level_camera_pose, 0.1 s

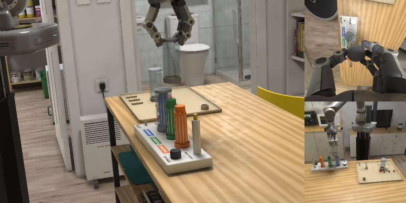R 38 206 1568, 2 100 1, 96 -2 29, 50, tips 0 -34 175, 30 26 177, 0 39 179, -30 27 177. Base. Camera 534, -2 25 97, 100 7 0
R510552642502600501596498529050t500500500i500500500m500500500r500500500 B500500500

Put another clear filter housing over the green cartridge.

R508552629501600501586499551036t500511498m500485497r500498500
